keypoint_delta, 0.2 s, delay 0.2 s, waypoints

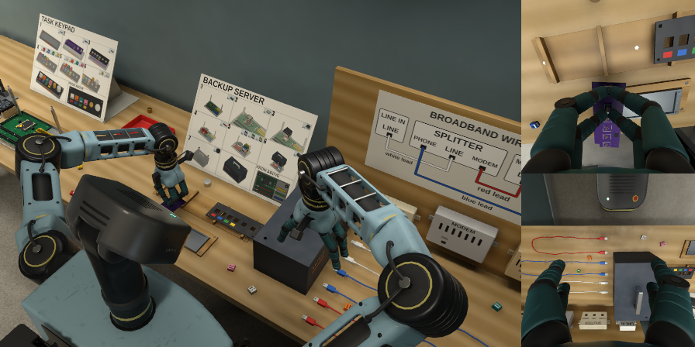R 107 800 630, 0 100 0, -84 0 54, 112, tips 19 -66 131, 19 66 131, -19 66 131, -19 -66 131. L -258 1001 960, 0 100 1, 74 0 -67, 0, tips 19 8 130, 19 -7 130, -19 -7 130, -19 7 130. Base. Camera 1872, 0 69 73, 100 0 0

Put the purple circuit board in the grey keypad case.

R500500499501500500501500500 L515500462486500494512500507t500487493i500522487m500521488r500479488 B501500499
